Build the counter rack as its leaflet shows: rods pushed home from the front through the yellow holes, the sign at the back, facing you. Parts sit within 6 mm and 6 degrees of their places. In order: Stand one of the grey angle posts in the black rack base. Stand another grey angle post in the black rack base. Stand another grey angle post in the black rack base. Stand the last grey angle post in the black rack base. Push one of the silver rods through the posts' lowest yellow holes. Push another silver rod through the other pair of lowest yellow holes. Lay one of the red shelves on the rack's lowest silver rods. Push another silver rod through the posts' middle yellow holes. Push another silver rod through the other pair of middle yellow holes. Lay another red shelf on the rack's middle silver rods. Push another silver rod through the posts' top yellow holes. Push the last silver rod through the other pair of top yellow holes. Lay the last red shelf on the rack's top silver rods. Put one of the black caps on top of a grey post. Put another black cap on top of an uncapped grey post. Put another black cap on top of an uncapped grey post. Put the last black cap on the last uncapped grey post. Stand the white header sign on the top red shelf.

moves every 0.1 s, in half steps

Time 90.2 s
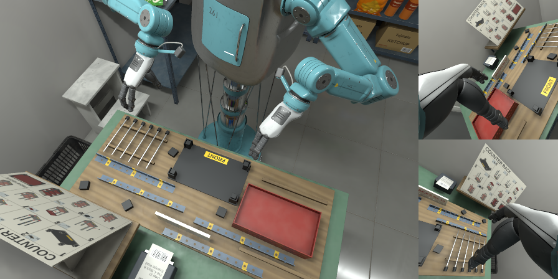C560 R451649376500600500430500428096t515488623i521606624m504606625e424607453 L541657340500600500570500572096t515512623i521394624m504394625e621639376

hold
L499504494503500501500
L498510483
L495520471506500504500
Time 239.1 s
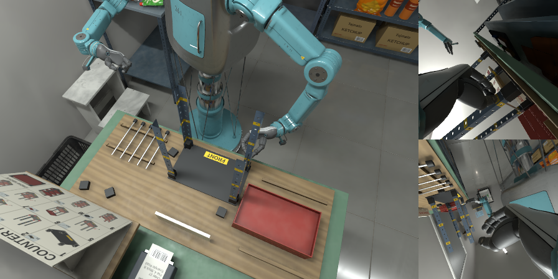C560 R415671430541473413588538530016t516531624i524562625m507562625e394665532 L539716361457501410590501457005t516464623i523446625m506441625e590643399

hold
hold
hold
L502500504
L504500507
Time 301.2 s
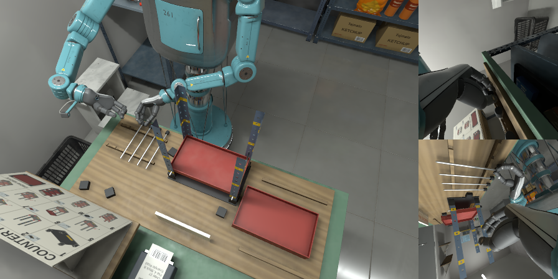C560 R420678381573486433560562552016t515531624i524562625m507562625e377657471 L428727406466546418592500461006t516464624i524444625m505442625e536689447

L500490500493502504500
L502482499487504506500
L504476498480504510500
L504470498476506514500
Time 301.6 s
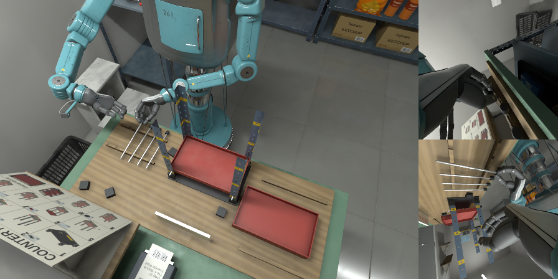C560 R420678381573486433560561552016t515531624i524562625m507562625e377657471 L428724405462537415591501459005t517463624i524444625m505441625e537690450

L504464500472508516500
L515462504478506518500
L532464511485504519500
L559462520494504523500
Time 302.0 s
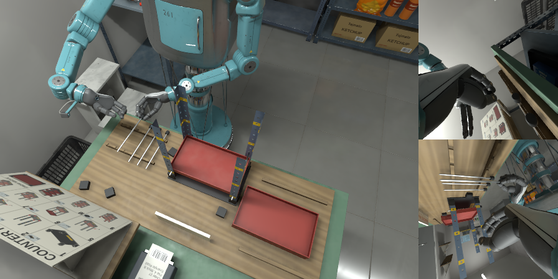C560 R420678381573486433560561552016t515531624i524562625m507562625e377657471 L431715406454519413589505454005t517462624i524444625m505441625e540691462

L583460528500502527500
L598462531505502527500
L603466536508500525500
L603466536509500522500
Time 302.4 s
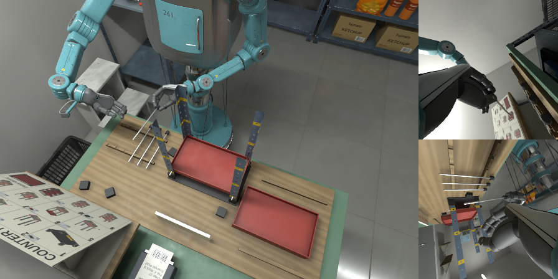C560 R420678381573486433560562552016t515531624i524562625m507562625e377657471 L450707413450513414585523453005t517462624i524444625m505441625e554688480

L603466536511500521500
L602466538511500521500
L602466538510498520500
L601464537511498517500
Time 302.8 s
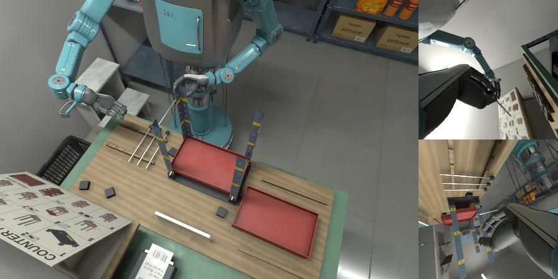C560 R420678381573486433560561552016t515531624i524562625m507562625e377657471 L472700422448512416581538455005t517462624i524444625m505441625e568678494

L601462537511500517500
L600458535512500519500
L597458532513498518500
L584460525512498514500
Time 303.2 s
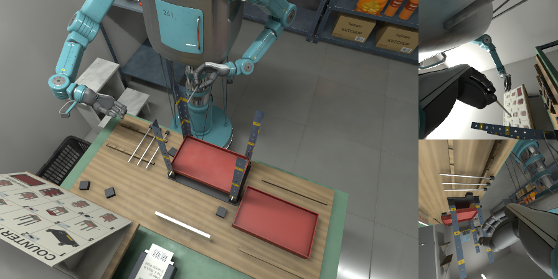C560 R420678381573486433560561552016t515531624i524562625m507562625e377657471 L493692429446513417575551459005t517462624i524444625m505441625e580663505

L567464513511498513500
L540476495507498510500
L517486480505498506500
L501494475
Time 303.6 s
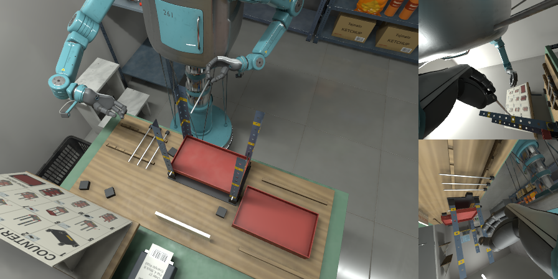C560 R420678381573486433560562552016t515531624i524562625m507562625e377657471 L502686430445515418572558462005t517462624i524444625m505441625e585656507

L493498477
L494500487
hold
hold
L500500500
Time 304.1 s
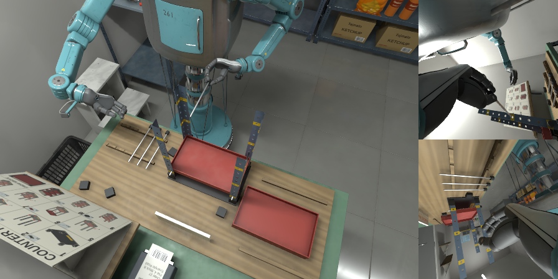C560 R420678381573486433560562552016t515531624i524562625m507562625e377657471 L501686427446515417572558463005t517462624i524444625m505441625e585658505

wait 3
L499500498
L498502492498502501500
L496504488
L495502489498502501500
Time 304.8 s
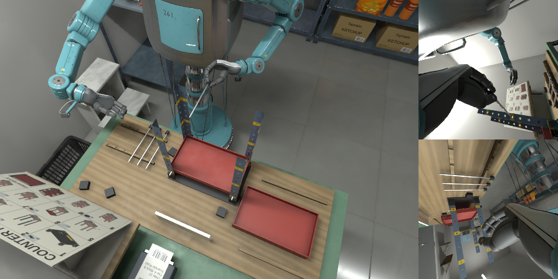C560 R420678381573486433560562552016t515531624i524562625m507562625e377657471 L501686425445514418572558462005t517462624i524444625m505441625e585659503

L496502491498502501500
L495500489
L495500489
L495500489
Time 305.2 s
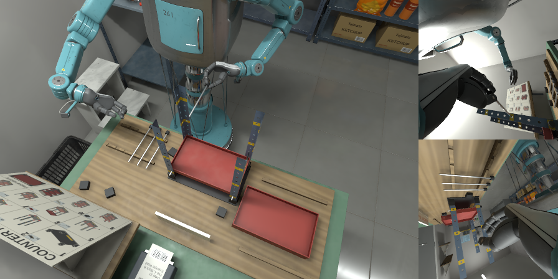C560 R420678381573486433560562552016t515531624i524562625m507562625e377657471 L500686423444513418571558461005t517462624i524444625m505441625e585661501

L496500488
L496500488
L496500491
L496500491
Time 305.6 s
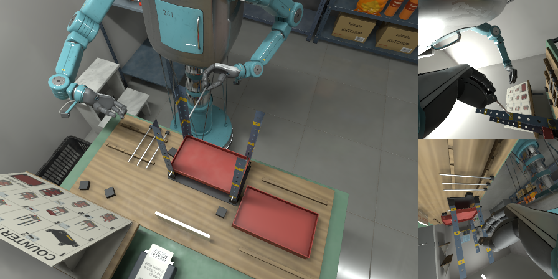C560 R420678381573486433560562552016t515531624i524562625m507562625e377657471 L499686421444513418571558461005t517462624i524444625m505441625e585663499

L496500491
hold
hold
hold
L496500493
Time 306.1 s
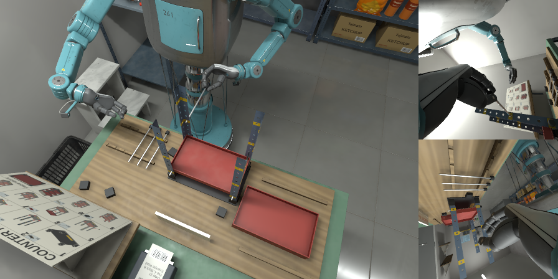C560 R420678381573486433560562552016t515531624i524562625m507562625e377657471 L498687420444513418571558461005t517462624i524444625m505441625e585664498

L493500481
L485500465
L479500450
L472498436
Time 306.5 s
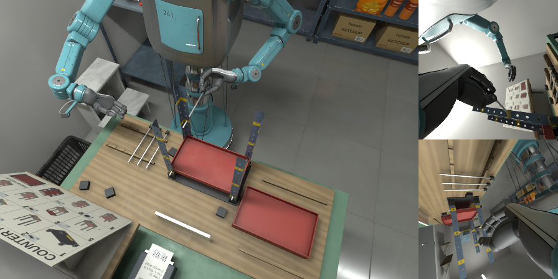C560 R420678381573486433560562552016t515531624i524562625m507562625e377657471 L495687413444513418571558461005t517462624i524444625m505441625e584668492

L468500427
L466500423
L467500425
L470500432
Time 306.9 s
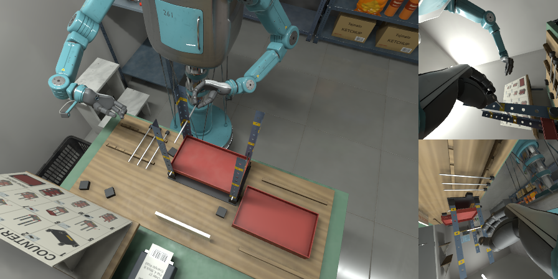C560 R420678381573486433560562552016t515531624i524562625m507562625e377657471 L489687397444513418571558461005t517462624i524444625m505441625e580676477

L475500441
L481500458498498501500
L489500474
L495498489500500500500
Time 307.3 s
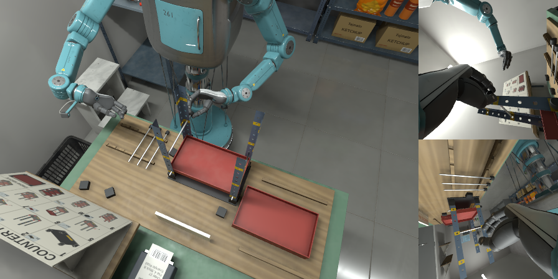C560 R420678381573486433560562552016t515531624i524562625m507562625e377657471 L485687387445512418571558461005t517462624i524444625m505441625e576680468

hold
hold
hold
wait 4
L501500502502500499500
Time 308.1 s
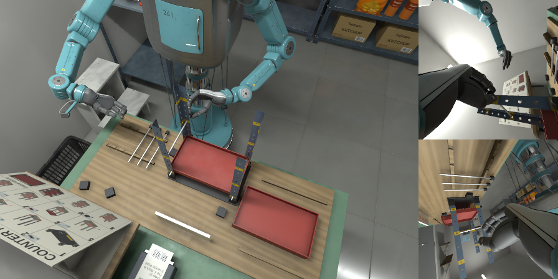C560 R420678381573486433560562552016t515531624i524562625m507562625e377657471 L484686387444512418571558461005t517462624i524444625m505441625e576680467

L502500499
hold
L497500495
L496500491
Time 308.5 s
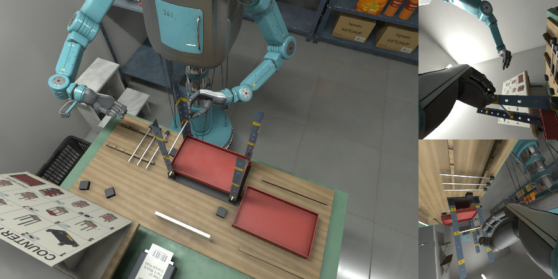C560 R420678381573486433560562552016t515531624i524562625m507562625e377657471 L484686387444513418571558461005t517462624i524444625m505441625e576679467

L495500489
L495498489
L494500492496494502500
L495502494492488502500
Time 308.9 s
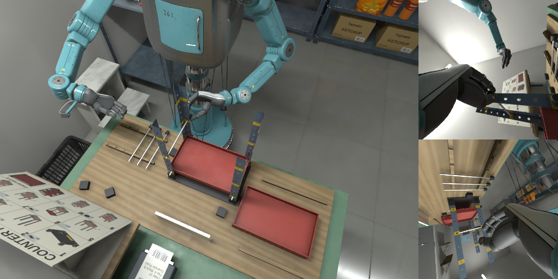C560 R420678381573486433560562552016t515531624i524562625m507562625e377657471 L483686384446512417572558462005t517462624i524444625m505441625e574681466

L495504494490484503500
L495502494489482505500
L492502493489482505500
L493502495489484505500
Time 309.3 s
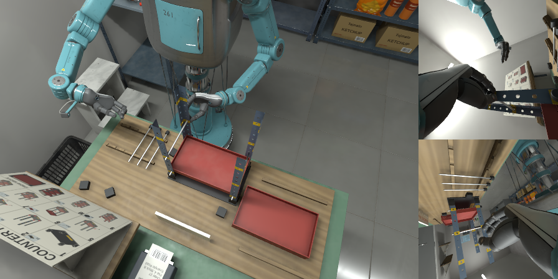C560 R420678381573486433560562552016t515531624i524562625m507562625e377657471 L482687383456504410574558466004t517462624i524445624m505441626e565685472

L496502496493490504500
hold
L502500499500498500500
hold
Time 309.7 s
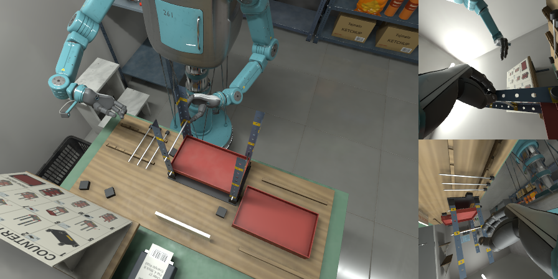C560 R420678381573486433560562552016t515531624i524562625m507562625e377657471 L482687382460501408575558468004t517461624i524445624m505440626e561687474

L500500500
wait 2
Lt501488496i499505498m500507497
Lt500499500i500501500m500501500
Lt500501500i500499500m500499500
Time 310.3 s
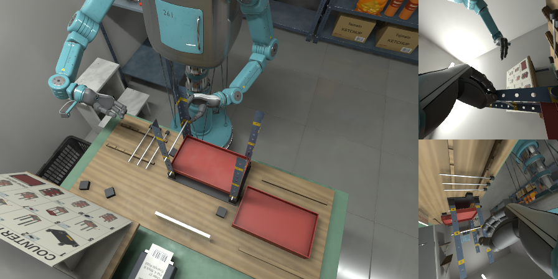C560 R420678381573486433560562552016t515531624i524562625m507562625e377657471 L482687382460501408575558468005t518462624i524445624m505440626e561687475

Lt500501500i500498500m500498500
Lt500501500i500497500m500498500
Lt500502500i500497500m500497500
Lt499509499i500491500m500492499
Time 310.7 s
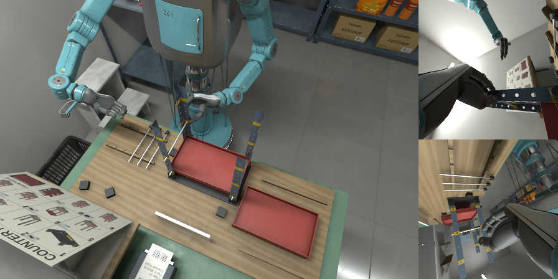C560 R420678381573486433560562552016t515531624i524562625m507562625e377657471 L482687382460501408575558468010t518465624i524442624m505438626e561687475

Lt498511500i500490501m501490499
Lt498508500m502493499
Lm501499500
Lm501502500
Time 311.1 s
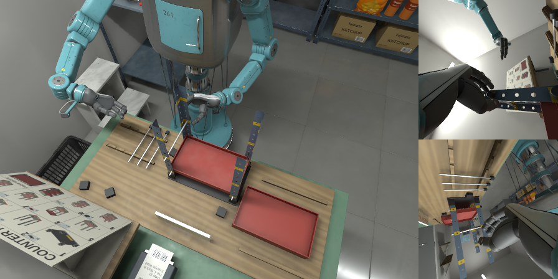C560 R420678381573486433560562552016t515531624i524562625m507562625e377657471 L482687382460501408575558468029t516474624i524432625m506429625e561687475

hold
hold
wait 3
L502500504
L504500513
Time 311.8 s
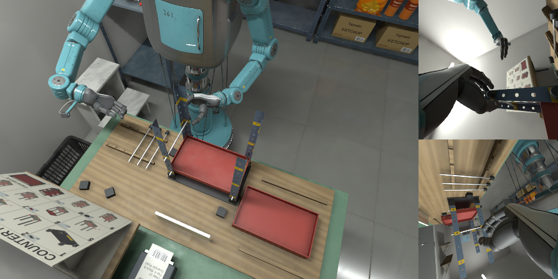C560 R420678381573486433560562552016t515531624i524562625m507562625e377657471 L482687382460501408575558468028t516475624i524432625m507431625e561686475

L511500526
L519498542
L518502554501502497500
L505508554503502492500
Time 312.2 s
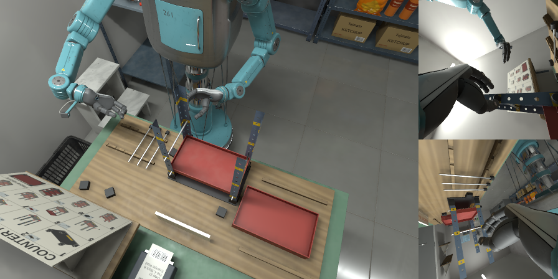C560 R420678381573486433560562552016t515531624i524562625m507562625e377657471 L485687390460501408575557468028t516475624i524432625m507431625e565684482

L483518547506504486500
L455530540509508478500
L434540533510510470500
L418548528511510468500
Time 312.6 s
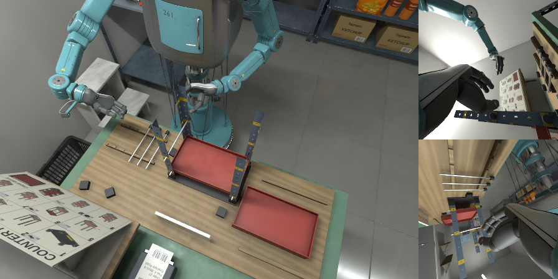C560 R420678381573486433560562552016t515531624i524562625m507562625e377657471 L477693399457513411582547467028t516475624i524432625m507431625e568682482

L409552523510510466500
L406556522510510466500
L410556521509510464500
L412556522508508462500
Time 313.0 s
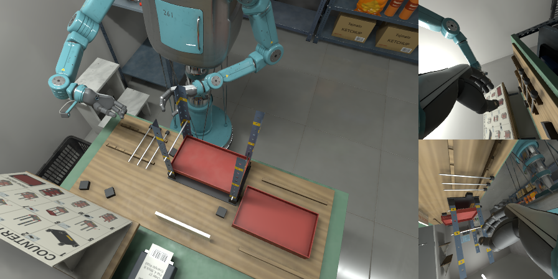C560 R420678381573486433560562552016t515531624i524562625m507562625e377657471 L457705404456529415589529464028t516475624i524432625m507431625e564686466

L421556522507508461500
L432552521506506463500
L448546517504506467500
L464540513504504476500
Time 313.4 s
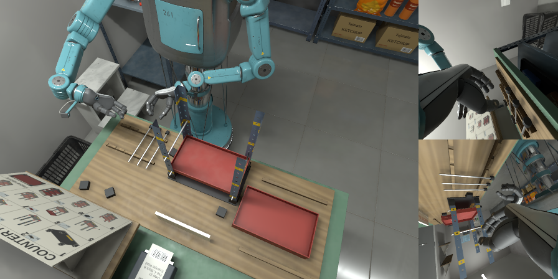C560 R420678381573486433560561552016t515531624i524562625m507562625e377657471 L443716408463543418592506462028t516475624i524432625m507431625e553687448

L479536508504502485500
L491530504
L496520502
L500510500
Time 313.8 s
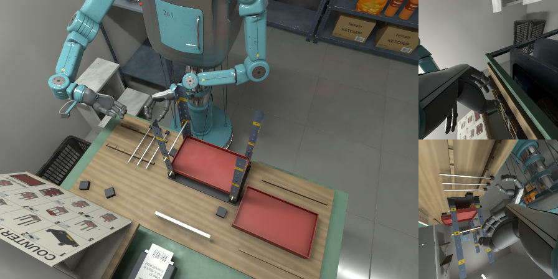C560 R420678381573486433560562552016t515531624i524562625m507562625e377657471 L440723409465546418592500461028t516475624i524432625m507431625e549687446

hold
hold
hold
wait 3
L497504495
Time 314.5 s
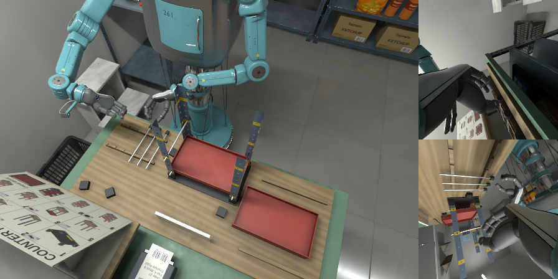C560 R420678381573486433560562552016t515531624i524562625m507562625e377657471 L440723409465547419592500461028t516475624i524432625m507431625e549687446

L495508485t500494499i499503499m500502499
L489514474t499499500i500502500m500501500
L487518469500502500500t500496500i500502500m500501500
L488514472t501489497i499506499m499505499
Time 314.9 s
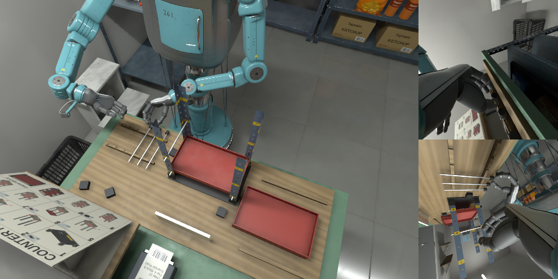C560 R420678381573486433560562552016t515531624i524562625m507562625e377657471 L438726403465547419592500460023t515471624i524434625m507432625e546687444

L492510479t500501500i500499500m500500501
Lt500494498i500503499m500503499
Lt499506502i501497501m500499501
L500500500
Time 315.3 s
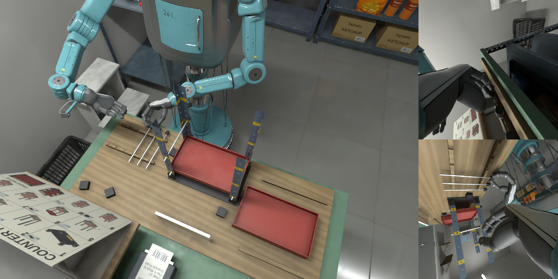C560 R420678381573486433560562552016t515531624i524562625m507562625e377657471 L437727402465547419592500460019t515469623i524435625m506434625e545687442

Li500498501
hold
Lt500495500i500505500m500505500
Lt500494500
Li500506500m500505500
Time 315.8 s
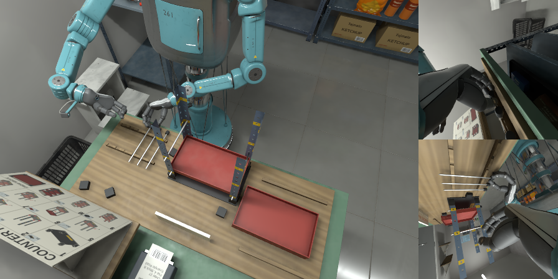C560 R420678381573486433560562552016t515531624i524562625m507562625e377657471 L437727402465547419592500460016t515468624i524438626m506437625e545687442

Lt500495500i500506500m500505500
Lt500496500i500506500m500505500
Lt500501500i500501500m500502500
Lt501491497i499504498m500503498
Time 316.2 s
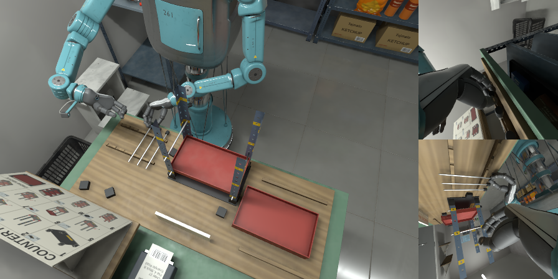C560 R420678381573486433560562552016t515531624i524562625m507562625e377657471 L437727402465547419592500460010t515467625i524442626m506441626e545687442

Lt502481493i498508496m500507496
Lt503474489i497512495m500510494
Lm499510495
hold
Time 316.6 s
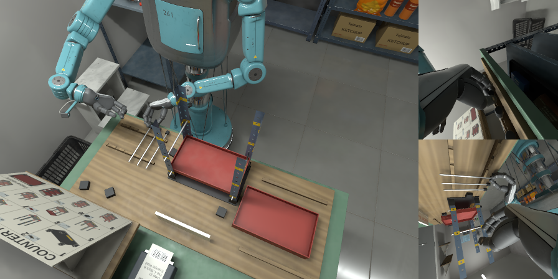C560 R420678381573486433560562552016t515531624i524562625m507562625e377657471 L437727402465547419592500460007t515464624i524442625m506442624e545687442

Lt502477491
hold
hold
Lt504478491i498513495
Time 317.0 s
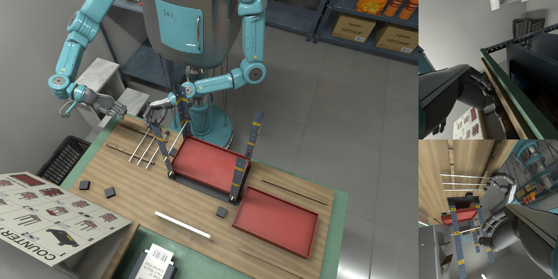C560 R420678381573486433560562552016t515531624i524562625m507562625e377657471 L437727402465547419592500460006t516464624i524442625m505443624e545687442

hold
hold
hold
Lm500508497
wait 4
L500498500496500502500
L500492500493502504500
L501482502486504507500
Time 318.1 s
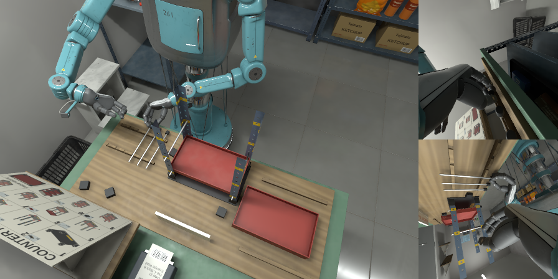C560 R420678381573486433560562552016t515531624i524562625m507562625e377657471 L437726402464544418592500460006t516464624i525442625m505443624e545687444

L502474499480504510500
L502468499476504514500
L504464500472506516500
L515466508477502516500
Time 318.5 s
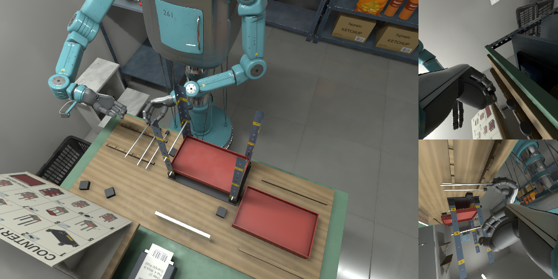C560 R420678381573486433560561552016t515531624i524562625m507562625e377657471 L438719401457526414590502456006t516463624i525442625m505443624e546689453

L532468515487498518500
L558470527496494520500
L580472538503494523500
L595476546507494523500
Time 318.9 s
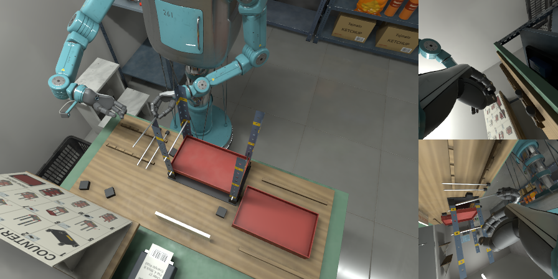C560 R420678381573486433560561552016t515531624i524562625m507562625e377657471 L449713407456517412590513458006t516463624i525442625m505443624e552689473

L603482549511498521500
L604486551513500521500
L604490551513502521500
L604490551512504519500
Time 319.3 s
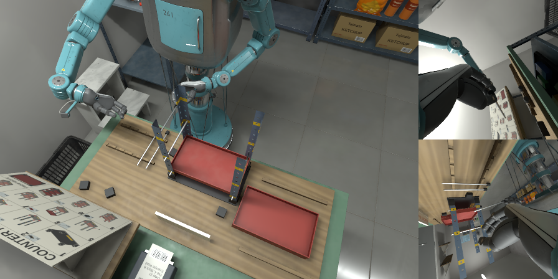C560 R420678381573486433560561552016t515531624i524562625m507562625e377657471 L470710418454518413587529460006t516463624i525442625m505443624e565681493

L606490547513506518500
L609490539513506516500
L610488528510506515500
L611486511509504513500
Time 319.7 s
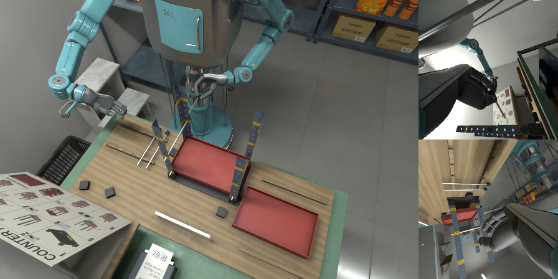C560 R420678381573486433560562552016t515531624i524562625m507562625e377657471 L493707427447520417581542459006t516463624i525442625m505443624e578668501

L613484493508500512500
L610480474505498511500
L606476462504498512500
L605472454502496513500
